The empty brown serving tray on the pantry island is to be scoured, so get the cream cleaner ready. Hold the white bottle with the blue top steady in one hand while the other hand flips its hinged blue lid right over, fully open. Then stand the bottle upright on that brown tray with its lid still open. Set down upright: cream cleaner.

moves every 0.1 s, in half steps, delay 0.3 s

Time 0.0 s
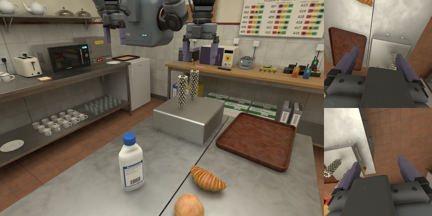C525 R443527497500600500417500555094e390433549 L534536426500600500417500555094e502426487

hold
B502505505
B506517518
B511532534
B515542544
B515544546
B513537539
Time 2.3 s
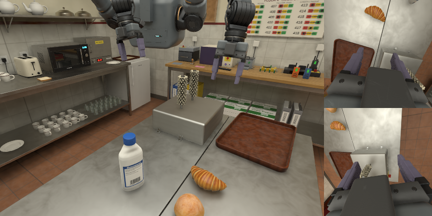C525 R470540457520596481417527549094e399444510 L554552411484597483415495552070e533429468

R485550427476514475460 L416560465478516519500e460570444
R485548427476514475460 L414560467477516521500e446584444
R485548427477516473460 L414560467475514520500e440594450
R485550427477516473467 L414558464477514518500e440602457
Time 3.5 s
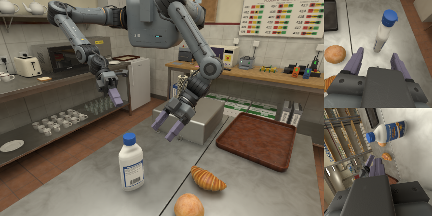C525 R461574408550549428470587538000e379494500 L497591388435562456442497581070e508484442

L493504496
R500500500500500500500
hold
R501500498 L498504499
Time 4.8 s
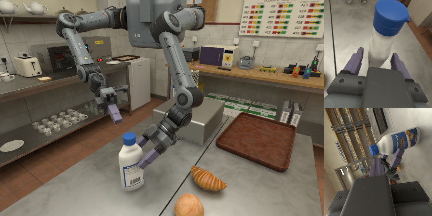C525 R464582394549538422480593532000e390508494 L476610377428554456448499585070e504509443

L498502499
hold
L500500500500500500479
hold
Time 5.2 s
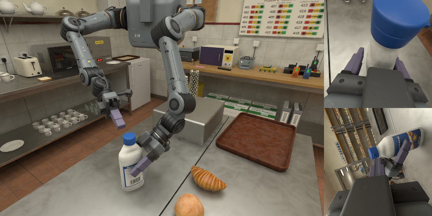C525 R467584390549537421480593532000e395511492 L471614374429554456447500585061e505512444

hold
hold
hold
hold
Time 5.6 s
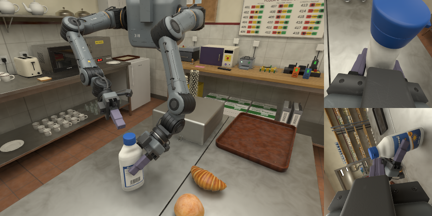C525 R466584390549538421480593532000e395511492 L471614374429554456447500585049e505512444

R508512488
R513524475
R521526471
R519522470
R517516473
R511508479
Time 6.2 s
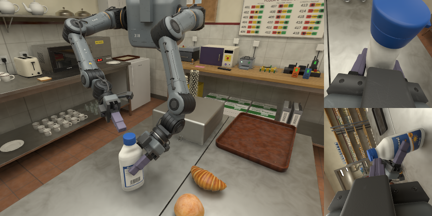C525 R468586387549538421480593532000e398514491 L471614374429554456447500585049e505512444

R508500488
R504492493
R503486495
R503480495
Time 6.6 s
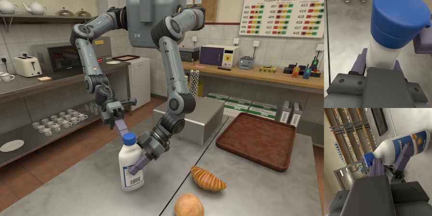C525 R472590382549538421480593532000e406519489 L471614374429554456447500585049e505512444

R502476494
R502476494
R505468492
R509460487
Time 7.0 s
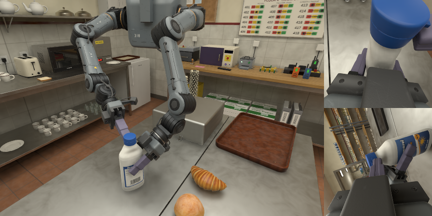C525 R473588381549538422480593532000e406518489 L472614374429554456447499585049e505512443

R509474482
R514484478
R520486468
R525490461
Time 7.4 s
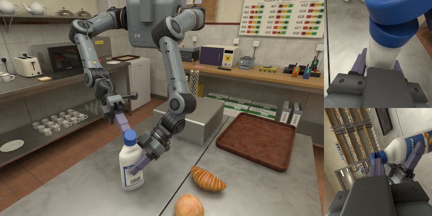C525 R473582379549538421480593532000e406514488 L471614374429554456447499585049e505512443

R526498460
R522504462
R517504470
R512504481
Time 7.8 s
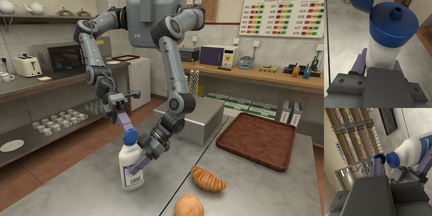C525 R478579372549538421480593532000e414515486 L471614374429554456447500585049e505512444

R506504490
hold
R497490501
R494478510
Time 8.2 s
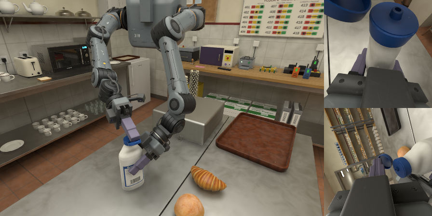C525 R482580366549538422480593532000e426521486 L471614374429554456447499585049e505512444

R480468528
R469462549
R457462567
R454466575
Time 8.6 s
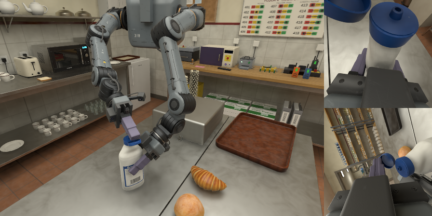C525 R481577366549538421480593532000e423518486 L471614374429554456447500585049e505512444

R462476563
R473484547
R487492525
R496498507
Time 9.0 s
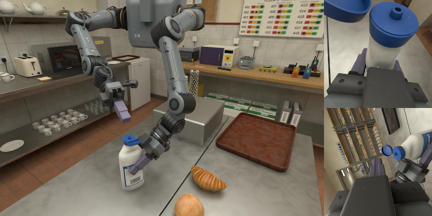C525 R473569380549538421480593532000e401504488 L471614374429554456447500585049e505512444

hold
hold
hold
hold
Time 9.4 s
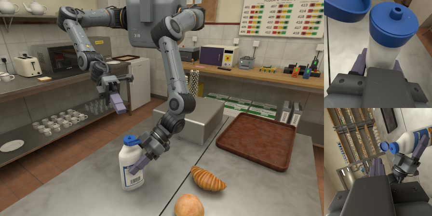C525 R469567386549538421480593532000e394500491 L471614374429554456447500585049e505512444

R492494512500500500540 L501476498
R484486525500500500540 L506448502500498500500
R475476536500500500540 L517420504500496500500
R471472546500500500540 L536408511500492500500
R469472549500500500540 L561420520499488502500
